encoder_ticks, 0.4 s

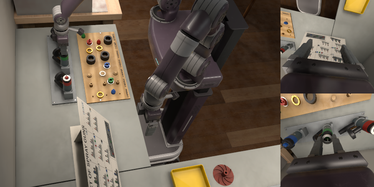R joints -1 56 12 74 0 37 1, 545 -183 169, 0 0 -100, 0 100 0, 34. L joints 38 2 16 124 0 38 -38, 283 365 358, 0 0 -100, 0 100 0, 94. Torso joints 879. Base. Camera 563 840 1315, -25 -51 -82, -96 22 15
2042,2689,2186,2893,2050,2472,2056,34,2484,2065,2235,3457,2044,2480,1615,94,879,0,0,2048

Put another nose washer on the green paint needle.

2042,2696,2188,2890,2050,2465,2056,29,2484,2066,2235,3456,2044,2481,1615,94,879,0,0,2048
